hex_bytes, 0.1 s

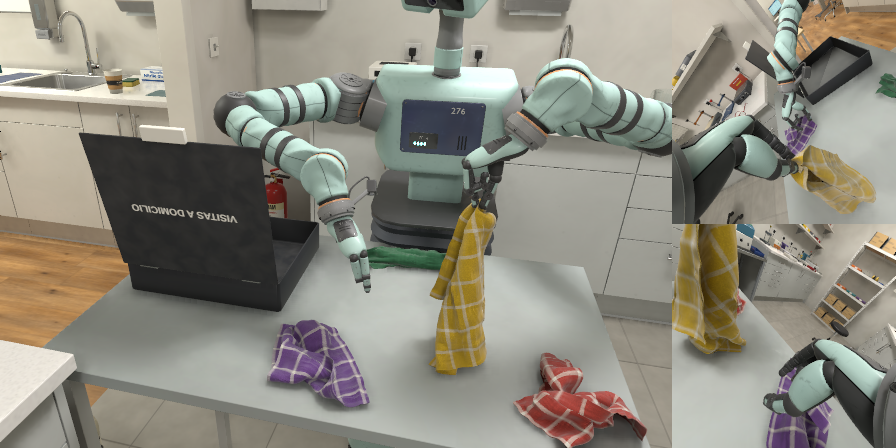R 54 476 772, 26 97 4, 14 0 -99, 18, tips 13 18 104, 13 61 105, 5 37 62. L 229 317 753, 0 100 0, 100 0 6, 0, tips 11 -31 105, 15 -42 105, 5 -38 53. Base. Camera 598, 0 43 90, 100 -1 0

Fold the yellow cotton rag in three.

800800800800800800C6E800800800800800800800800800800800800800800800FFF800800800800800800800800800800800800
